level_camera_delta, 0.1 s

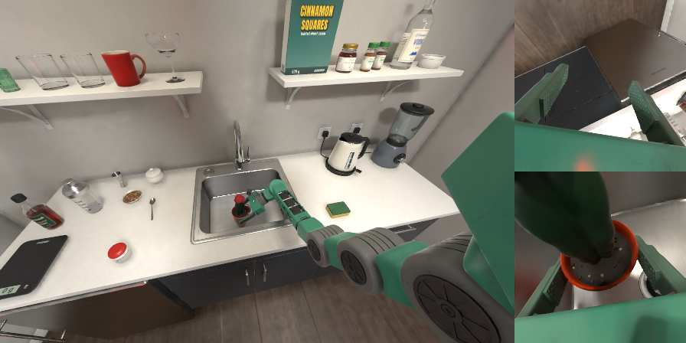R -93 777 529, -79 57 -21, -25 0 97, 87. L -292 651 -140, -33 90 29, -87 -41 29, 90. Base. Head -68 42. Camera 1634, 0 67 74, 100 0 0

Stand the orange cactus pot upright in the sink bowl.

R500504500500500500497 L500500500 B500500500
